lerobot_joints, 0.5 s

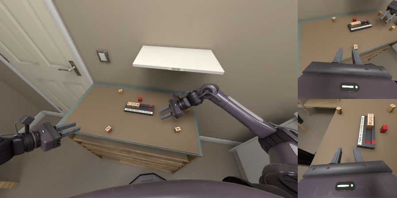R joints 39 55 -42 101 -69 16 -146, 465 -118 970, 1 77 -64, 100 -1 0, 36. L joints 17 130 -65 136 18 19 -101, 383 319 1047, 63 -52 -58, -64 -77 0, 29. Torso joints 769. Base. Camera 133 -6 1480, 67 -6 -74, -9 -100 0
{"right_j1.pos": 39.1, "right_j2.pos": 54.6, "right_j3.pos": -42.2, "right_j4.pos": 100.8, "right_j5.pos": -69.0, "right_j6.pos": 16.3, "right_j7.pos": -145.9, "right_grip.pos": 33, "left_j1.pos": 17.1, "left_j2.pos": 130.2, "left_j3.pos": -64.7, "left_j4.pos": 136.0, "left_j5.pos": 18.3, "left_j6.pos": 19.3, "left_j7.pos": -101.2, "left_grip.pos": 26, "t1.pos": 769.3, "forward.pos": 0.0, "left.pos": 0.0, "turn_left.pos": 0.0}

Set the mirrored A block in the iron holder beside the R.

{"right_j1.pos": 35.0, "right_j2.pos": 70.8, "right_j3.pos": -44.5, "right_j4.pos": 103.9, "right_j5.pos": -69.3, "right_j6.pos": 33.2, "right_j7.pos": -159.4, "right_grip.pos": 33, "left_j1.pos": 17.1, "left_j2.pos": 130.1, "left_j3.pos": -64.6, "left_j4.pos": 135.9, "left_j5.pos": 18.2, "left_j6.pos": 19.2, "left_j7.pos": -101.1, "left_grip.pos": 26, "t1.pos": 769.2, "forward.pos": 0.0, "left.pos": 0.1, "turn_left.pos": 0.0}
